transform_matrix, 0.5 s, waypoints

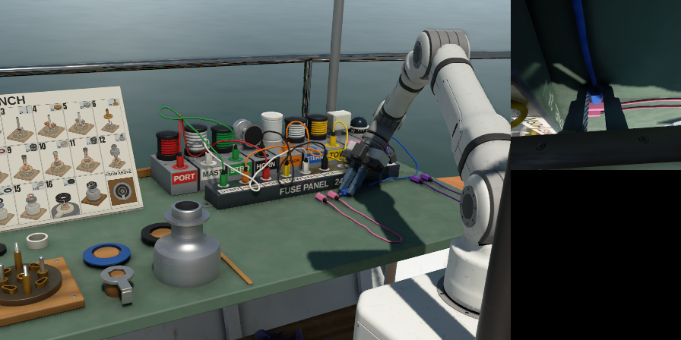R 635 -144 867, -13 63 -77, -98 -20 0, 16. Camera -517 771 1429, 82 -46 -34, -48 -88 3
matrix: 0.152 -0.979 -0.133 0.635 -0.751 -0.202 0.629 -0.144 -0.643 0.004 -0.766 0.867; gripper: 0.016

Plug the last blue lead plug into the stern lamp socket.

matrix: 0.386 -0.880 0.277 0.615 -0.825 -0.195 0.531 -0.146 -0.413 -0.433 -0.801 1.045; gripper: 0.000
